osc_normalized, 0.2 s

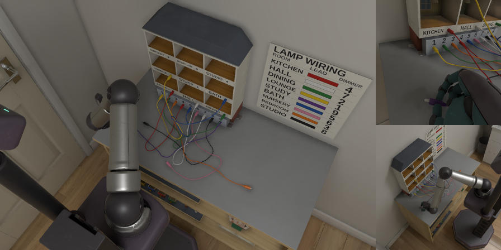R 476 376 27, 36 35 -86, 70 -72 0, 0, tips 18 35 106, 20 56 108, 7 43 67, -9 40 59, -21 39 54. Base. Camera -88 -370 1327, 43 30 -85, 51 -86 -5

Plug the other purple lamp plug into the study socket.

[0.000, 0.000, 0.000, 0.000, 0.000, 0.000, 1.00, 0.000, 0.000, 0.000, 0.000, 0.000, 0.000, 0.000, 0.007, -0.012, -0.006, -0.001, -0.009, -0.003, 0.007, -0.004, 0.000, 0.000, 0.000]
